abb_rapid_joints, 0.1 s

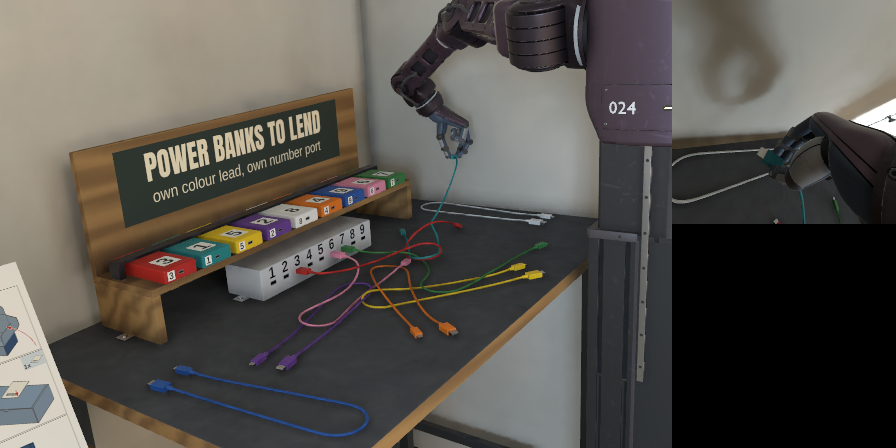R joints 79 139 -144 47 -68 78 -51, -333 -525 983, 0 0 -100, -66 75 0, 11, tips 12 27 104, 19 50 106, 6 50 105, -9 36 47, -18 35 43. Torso joints 753. Base. Camera 1118 241 1322, -76 -59 -29, -59 80 -9
MoveAbsJ [78.8,138.6,-143.7,47.3,-68.1,77.5,-51.0], vmax, fine, tool0;
g_MoveTo 10.6;
Set_thumb [12.5,26.6,104.1];
Set_index [19.2,49.5,105.5];
Set_middle [5.7,50.2,104.8];
Set_ring [-8.6,35.6,46.7];
Set_little [-18.2,34.9,42.6];
Set_torso [753.0];
Set_base [0.0,0.0,0.0];

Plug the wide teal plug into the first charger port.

MoveAbsJ [79.2,138.9,-143.3,47.4,-68.9,77.7,-50.8], vmax, fine, tool0;
g_MoveTo 0.0;
Set_thumb [15.5,48.2,96.2];
Set_index [18.1,37.8,101.4];
Set_middle [4.5,40.7,100.7];
Set_ring [-8.9,35.0,47.3];
Set_little [-17.9,34.9,42.6];
Set_torso [767.9];
